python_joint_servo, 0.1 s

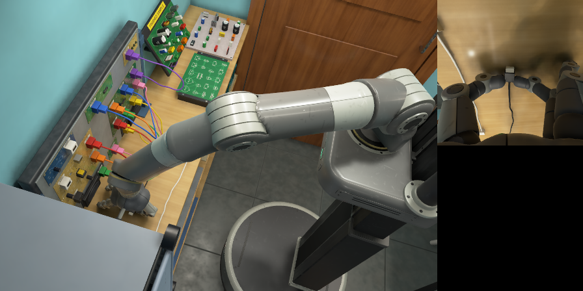R joints -36 81 -18 72 16 35 4, 637 231 815, 6 -8 -100, 100 -3 6, 13, tips 0 -21 157, 30 105 172, 0 16 159, -30 108 170. Torso joints 990. Base. Camera 341 651 1946, 8 -56 -83, -95 -31 11
arm.servo_j([-0.630, 1.407, -0.320, 1.250, 0.276, 0.618, 0.074])
arm.gripper.move(0.013)
arm.move_thumb(0.000, -0.021, 0.157)
arm.move_index(0.030, 0.105, 0.172)
arm.move_middle(0.000, 0.016, 0.159)
arm.move_ring(-0.030, 0.108, 0.170)
torso.move(0.990)
base.move(0.000, 0.000, 0.000)

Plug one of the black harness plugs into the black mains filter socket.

arm.servo_j([-0.646, 1.376, -0.321, 1.299, 0.275, 0.614, 0.077])
arm.gripper.move(0.000)
arm.move_thumb(0.000, -0.016, 0.156)
arm.move_index(0.030, 0.109, 0.169)
arm.move_middle(0.000, 0.009, 0.156)
arm.move_ring(-0.030, 0.100, 0.175)
